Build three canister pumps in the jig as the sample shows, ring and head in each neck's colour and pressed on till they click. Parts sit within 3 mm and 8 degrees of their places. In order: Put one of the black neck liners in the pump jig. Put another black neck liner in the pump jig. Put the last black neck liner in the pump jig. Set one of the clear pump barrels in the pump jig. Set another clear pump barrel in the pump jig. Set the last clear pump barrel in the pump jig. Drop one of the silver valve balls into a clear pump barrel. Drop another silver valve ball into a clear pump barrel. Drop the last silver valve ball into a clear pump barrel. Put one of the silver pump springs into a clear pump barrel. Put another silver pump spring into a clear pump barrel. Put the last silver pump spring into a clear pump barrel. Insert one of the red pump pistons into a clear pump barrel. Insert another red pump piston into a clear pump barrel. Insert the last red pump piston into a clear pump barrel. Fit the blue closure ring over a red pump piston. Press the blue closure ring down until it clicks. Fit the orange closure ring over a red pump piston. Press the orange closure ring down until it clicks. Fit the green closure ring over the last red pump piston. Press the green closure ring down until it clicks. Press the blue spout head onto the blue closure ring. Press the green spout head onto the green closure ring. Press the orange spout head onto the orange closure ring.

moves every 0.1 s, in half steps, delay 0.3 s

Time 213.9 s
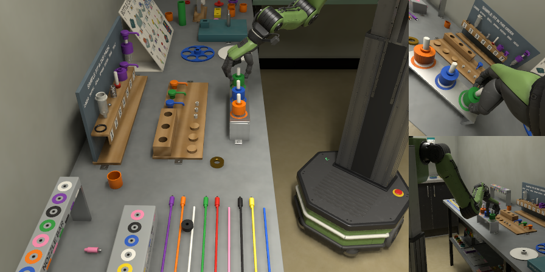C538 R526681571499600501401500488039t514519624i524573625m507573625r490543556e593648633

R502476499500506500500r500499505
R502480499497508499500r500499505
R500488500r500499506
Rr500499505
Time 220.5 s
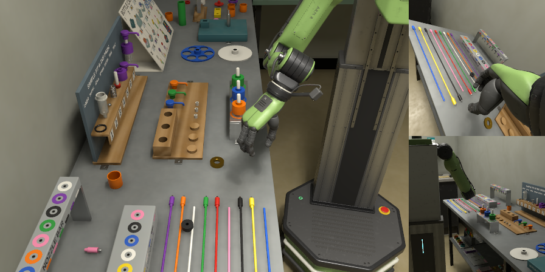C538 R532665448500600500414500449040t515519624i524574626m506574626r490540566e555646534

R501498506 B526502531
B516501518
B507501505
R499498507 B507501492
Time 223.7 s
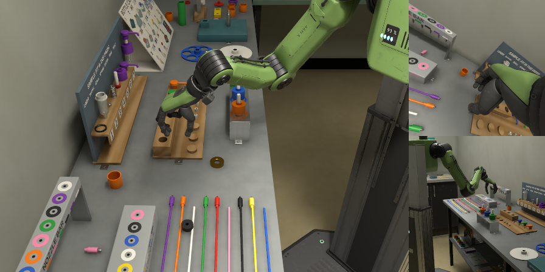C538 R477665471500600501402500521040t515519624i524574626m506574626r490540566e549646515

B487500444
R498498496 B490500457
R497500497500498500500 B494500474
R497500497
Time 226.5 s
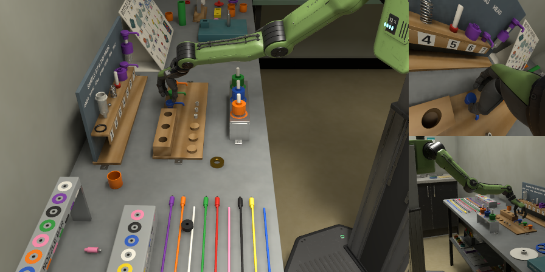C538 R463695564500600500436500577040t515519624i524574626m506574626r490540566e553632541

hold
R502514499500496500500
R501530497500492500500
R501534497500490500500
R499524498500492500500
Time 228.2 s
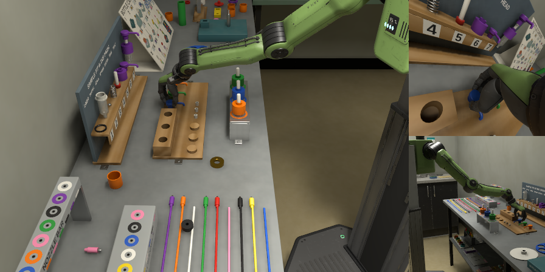C538 R464701564500600500431500573026t515525624i524566626m506567626r490540566e552633539

Rt501515496i499492498m500493497
Rr500500497
Ri499491498m499492498r500500497
Rm499492498
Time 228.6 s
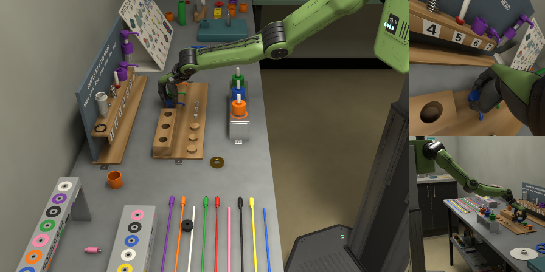C538 R464701564500600500431500573025t515526624i524565626m506566626r490540565e552633539

Rt501513497r500500497
Rm500492497r500501497
R502496499
R502476499500506500500
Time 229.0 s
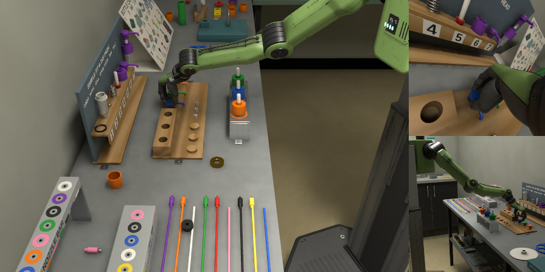C538 R464701564500600500431500573023t515527624i525564626m506565626r490540561e552633539

R499454498500514500500t502514497r500501498
R499442498500516500500
R499446498500514500500
R500468500r500501499
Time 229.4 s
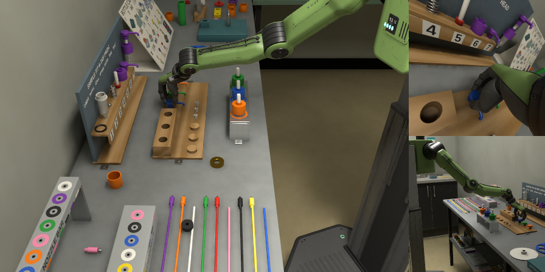C538 R464701564500600500432500573023t515526624i525564626m506565626r490541558e553633540

hold
hold
B499500499
B490500490
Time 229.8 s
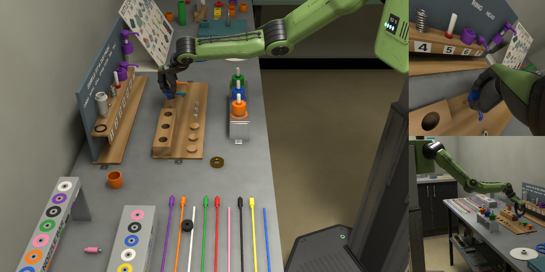C538 R464690564500600500440500580023t516526624i525564626m506565625r490542556e553632542

B475501474
R505496502500502500500 B461502456
R512494508 B455502449
B460502457
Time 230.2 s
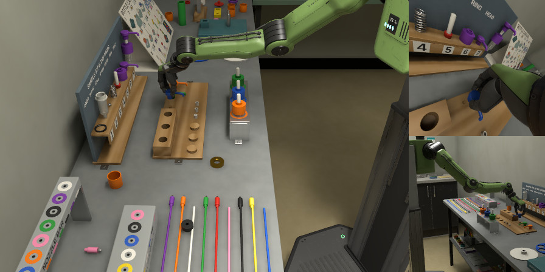C538 R465690565500600500440500580023t516526624i525564626m506565625r490543556e554632543

B475501472
hold
R485506491
hold
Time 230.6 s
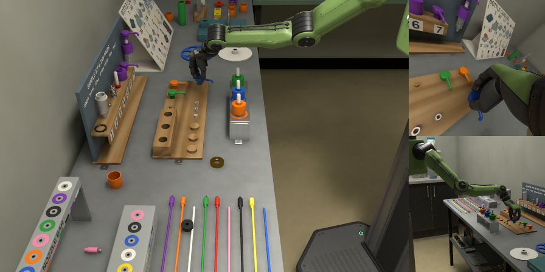C538 R491690587500600500449500586023t516526624i525564626m506565625r490543556e579632556

hold
R508494503
hold
hold
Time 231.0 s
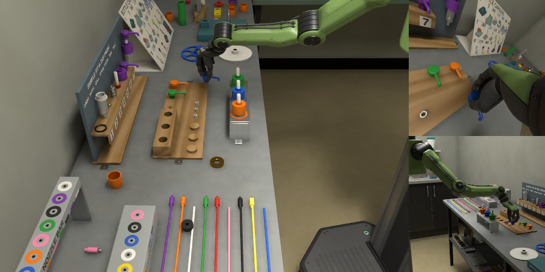C538 R497691592500600500452500588023t516526624i525564626m506565625r490543556e583632558

hold
hold
R503498501500500500500
R502494499
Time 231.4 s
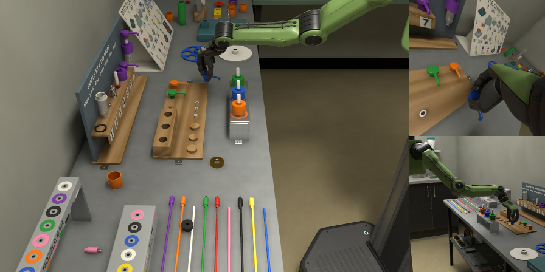C538 R497690592500600500452500588023t516526624i525564626m506565625r490543556e583632558

R502470495500508500500
R507444486500514500500
R520424467500518500500
R537422446500518500500
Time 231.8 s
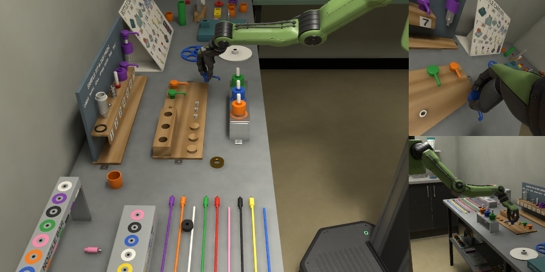C538 R497690592500600500452500588023t516526624i525564626m506565625r490543556e583632558

R551432427
R559446417
R560460410499492498500
R561468407499484498500
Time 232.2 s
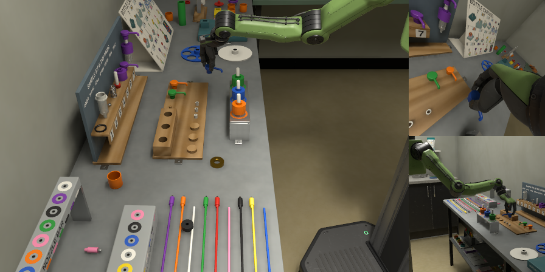C538 R500678587500600500461500592023t516526624i525564626m506565625r490543556e586633560

R562472404499474498500
R561472407499470498500
R552476420499470498500
R539482439499476498500t501515496i498492497m500494498
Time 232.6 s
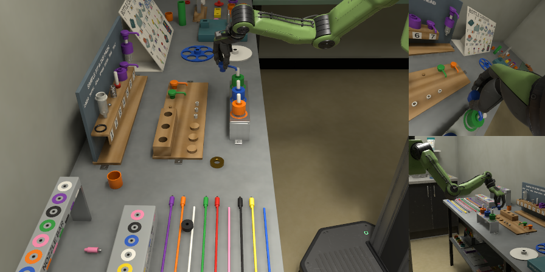C538 R513667569499600500459499591023t516526624i525564626m506565625r490543556e595637561

R519492463499484498500
R506498484
hold
hold
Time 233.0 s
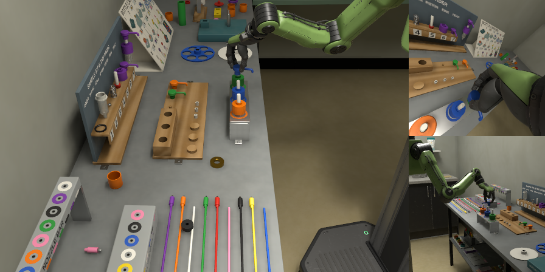C538 R524661553499600500442499581023t516526624i524564626m506565625r490543556e603641560

hold
hold
hold
R497500499
hold
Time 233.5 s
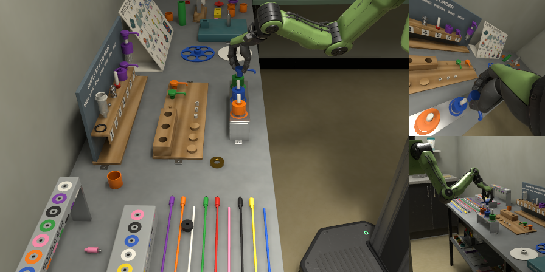C538 R525661551500600500440500580023t516526624i524564625m507565626r490543556e603642559

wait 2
R498510495500492500500t502524492i498488496m499490496r500500501
R493518490501484497500t504534486i497482494m499484493
R495522489501484497500t504534486
R497520493502488499500t504534486i497480493m499483493r500500499
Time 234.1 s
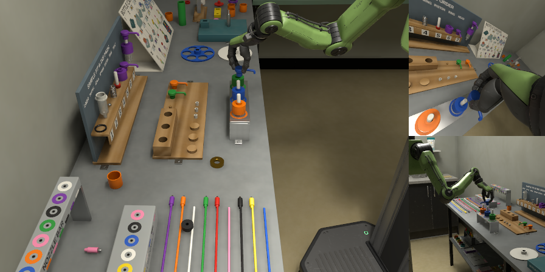C538 R525661551500600500440500580023t516526624i524564625m507565626r490543556e603642559

R502520499500494500500
R503520503
R502520505
R502526505499498498500
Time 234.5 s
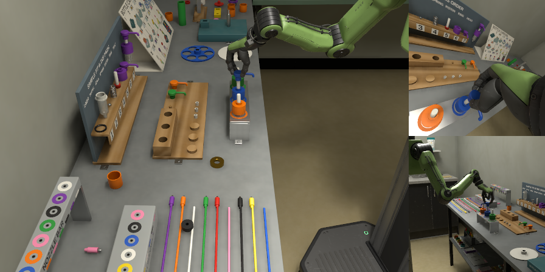C538 R524665549501600501432500573022t516528624i524564626m506565626r490543557e605643557

R501532508
R501534508499498498500
R502534510t503534486i497481493m500482492
hold
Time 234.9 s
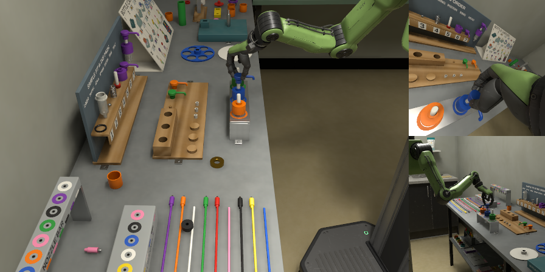C538 R524667550501600501431500573021t516528624i524564626m505564626r490543556e606644558

hold
hold
hold
R500514504500500496500
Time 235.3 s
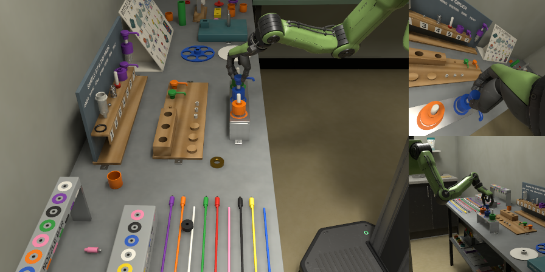C538 R524669550500600501430499571021t516527624i525563625m505564625r490543556e608644558

R500506500t502526491i497486496m500487495
R498504501t500509498i499495499m500495499
Rt500499500i500501500m500501500
R503504501500500500500t500498500i500502500m500502500
R503500501t500497500i500503500m500503500
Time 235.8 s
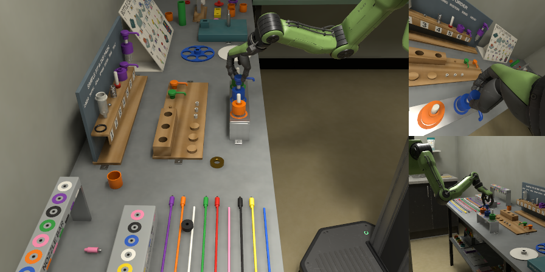C538 R524669549501600501430500571021t516527624i525563625m505564625r490543556e607644557

R501486502500504500500t500497500i500504500m500504500
R498472501500508500500t500494500i499509500m500508500r500498504
R500476500t500497500i499507500m501505500r500499505
Rr500500507
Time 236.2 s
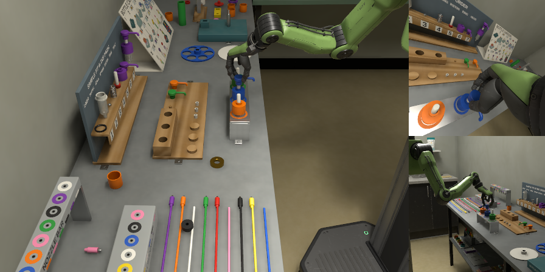C538 R524669549502600501430500571027t516524624i526565626m505566625r490543556e607644557

Ri499501500r500499506
R500500500r500499505
R498498501500502500500t499499501i499501500m500502500
R491482510500510500500
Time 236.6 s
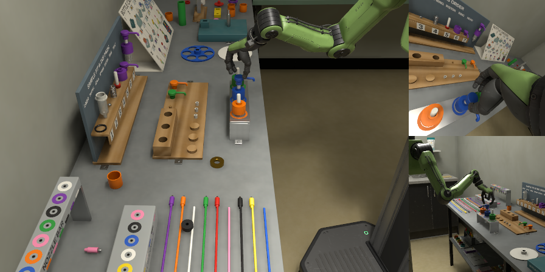C538 R524665550501600501432500574038t516520624i525573626m506573625r490542561e605643558

R484472523500518500500t499499500
R467486543500524500500
R452512563500528500500
R443534574501524502500
